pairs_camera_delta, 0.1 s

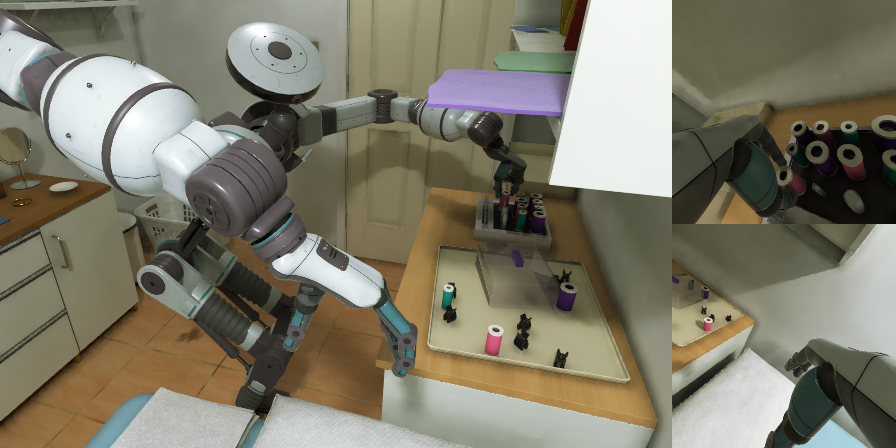R 12 159 592, 0 89 45, 98 9 -18, 119, tips 21 -14 152, 30 130 154, 6 130 155. L 575 -109 1547, -2 89 46, -92 16 -35, 20, tips 21 -29 153, 23 -84 155, 9 -56 79. Base. Camera 701, 0 -89 -45

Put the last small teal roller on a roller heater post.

R: position x=+0 y=+0 z=+0 | L: position x=+0 y=-1 z=+0 grip=-1 thumb thumb_x=+0 thumb_y=-1 thumb_z=+0 index index_x=-1 index_y=-2 index_z=+0 middle middle_x=+0 middle_y=+1 middle_z=+7 | base forward=+0 left=+0 turn_left=+0.0
